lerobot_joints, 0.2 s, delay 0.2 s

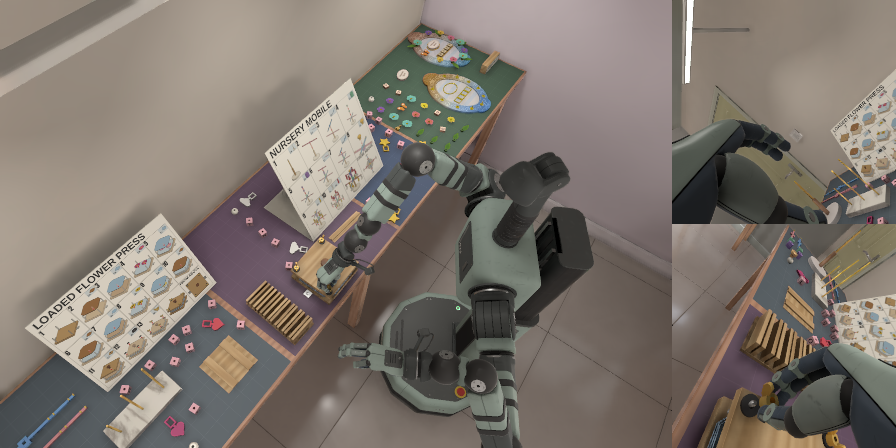R joints 131 -9 33 98 8 2 -20, 509 75 97, 0 1 -100, 77 64 0, 7, tips 13 28 105, 21 48 106, 6 46 106, -8 35 50. L joints 156 101 83 139 73 15 -54, 421 371 385, 71 0 -71, -71 -1 -71, 63, tips 12 -1 105, 20 -77 105, 5 -77 106, -8 -34 55. Torso joints 669. Base. Camera 469 671 1407, 3 -54 -84, -99 -12 4
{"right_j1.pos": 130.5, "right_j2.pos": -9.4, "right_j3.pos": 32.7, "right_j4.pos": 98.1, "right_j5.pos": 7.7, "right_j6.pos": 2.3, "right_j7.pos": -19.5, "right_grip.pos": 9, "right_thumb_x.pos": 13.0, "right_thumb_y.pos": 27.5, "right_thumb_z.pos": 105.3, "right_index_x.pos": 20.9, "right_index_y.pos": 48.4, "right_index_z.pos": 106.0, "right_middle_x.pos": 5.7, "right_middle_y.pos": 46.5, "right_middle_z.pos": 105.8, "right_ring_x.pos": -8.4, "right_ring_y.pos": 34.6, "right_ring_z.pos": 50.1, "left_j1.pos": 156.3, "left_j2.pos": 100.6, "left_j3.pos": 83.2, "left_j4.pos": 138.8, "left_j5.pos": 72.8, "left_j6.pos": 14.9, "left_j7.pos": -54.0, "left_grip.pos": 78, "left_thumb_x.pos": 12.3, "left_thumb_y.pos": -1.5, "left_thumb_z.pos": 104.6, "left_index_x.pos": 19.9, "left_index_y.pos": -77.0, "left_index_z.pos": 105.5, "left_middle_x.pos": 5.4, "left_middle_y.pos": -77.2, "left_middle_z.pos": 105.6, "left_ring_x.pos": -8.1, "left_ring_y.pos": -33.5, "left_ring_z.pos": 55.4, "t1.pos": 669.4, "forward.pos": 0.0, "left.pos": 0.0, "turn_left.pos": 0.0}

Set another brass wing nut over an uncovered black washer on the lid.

{"right_j1.pos": 130.1, "right_j2.pos": -10.9, "right_j3.pos": 33.1, "right_j4.pos": 97.9, "right_j5.pos": 9.0, "right_j6.pos": 3.5, "right_j7.pos": -18.1, "right_grip.pos": 0, "right_thumb_x.pos": 13.5, "right_thumb_y.pos": 37.5, "right_thumb_z.pos": 102.1, "right_index_x.pos": 19.7, "right_index_y.pos": 43.6, "right_index_z.pos": 104.5, "right_middle_x.pos": 5.4, "right_middle_y.pos": 42.5, "right_middle_z.pos": 104.1, "right_ring_x.pos": -8.4, "right_ring_y.pos": 34.6, "right_ring_z.pos": 50.1, "left_j1.pos": 156.3, "left_j2.pos": 100.6, "left_j3.pos": 83.2, "left_j4.pos": 138.8, "left_j5.pos": 72.8, "left_j6.pos": 14.9, "left_j7.pos": -54.0, "left_grip.pos": 79, "left_thumb_x.pos": 12.5, "left_thumb_y.pos": -1.3, "left_thumb_z.pos": 104.6, "left_index_x.pos": 19.9, "left_index_y.pos": -76.5, "left_index_z.pos": 105.4, "left_middle_x.pos": 5.4, "left_middle_y.pos": -77.4, "left_middle_z.pos": 105.6, "left_ring_x.pos": -8.1, "left_ring_y.pos": -33.5, "left_ring_z.pos": 55.5, "t1.pos": 669.4, "forward.pos": 0.0, "left.pos": -0.1, "turn_left.pos": 0.0}
